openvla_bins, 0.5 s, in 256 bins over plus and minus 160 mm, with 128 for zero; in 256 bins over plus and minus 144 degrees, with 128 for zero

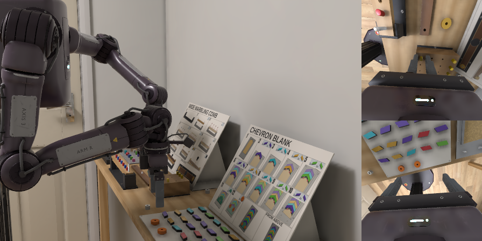R -64 201 1237, 1 99 17, 17 16 -97, 110. L -95 190 1653, 1 98 17, 94 -7 32, 20. Base. Camera 531, -1 -99 -17

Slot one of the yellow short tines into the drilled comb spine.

128 128 128 128 128 128 255 128 128 128 128 128 128 0 128 128 128
